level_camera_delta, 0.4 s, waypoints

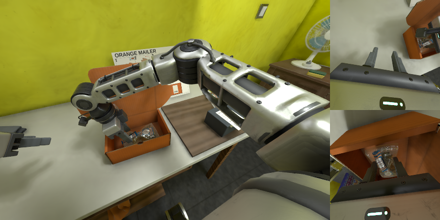R -148 380 278, 29 95 11, -35 0 94, 46. L -364 283 185, 6 81 58, 99 0 -11, 40. Base. Head -26 42. Camera 443, 0 67 74, 100 0 0

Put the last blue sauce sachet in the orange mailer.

R530440506500501500504 B500500500
